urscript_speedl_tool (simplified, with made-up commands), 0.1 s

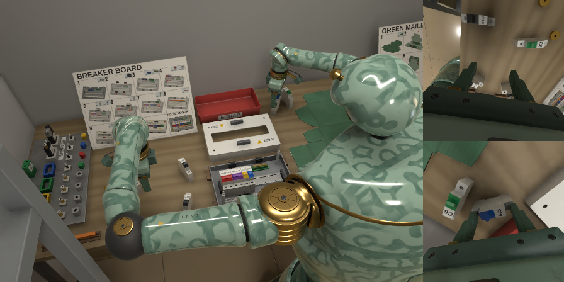R 224 900 1034, 0 100 0, -40 0 -92, 64. L -237 810 585, 0 100 0, -20 0 98, 64. Base. Camera 1761, -3 74 67, 100 5 0

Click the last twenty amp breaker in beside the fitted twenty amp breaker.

right: speedl(in_tool([-0.004, -0.001, -0.006, 0.03, -0.03, 0.00]), a=5)
right: rq_move(179)
left: speedl(in_tool([0.000, 0.000, 0.000, 0.00, 0.00, 0.00]), a=5)
left: rq_move(106)
set_base([0.000, 0.000, 0.00])
